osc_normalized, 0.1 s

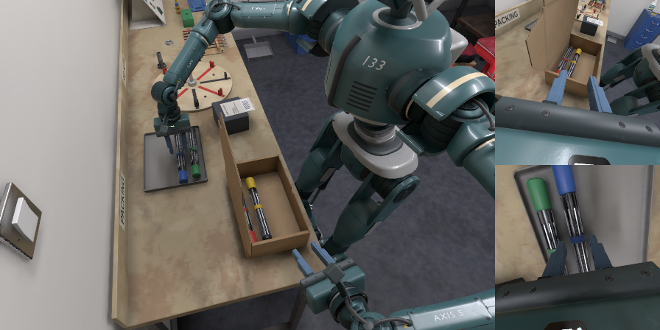R 522 -285 55, 3 17 -98, 98 -19 0, 38. L 375 274 213, -2 -93 -38, -100 2 1, 34. Base. Camera 594 487 849, -25 -59 -77, -91 41 -2

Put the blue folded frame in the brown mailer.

[0.001, 0.008, -0.058, 0.000, 0.000, 0.000, 0.31, 0.000, 0.000, 0.000, 0.000, 0.000, 0.000, 0.38, 0.000, 0.000, 0.000]
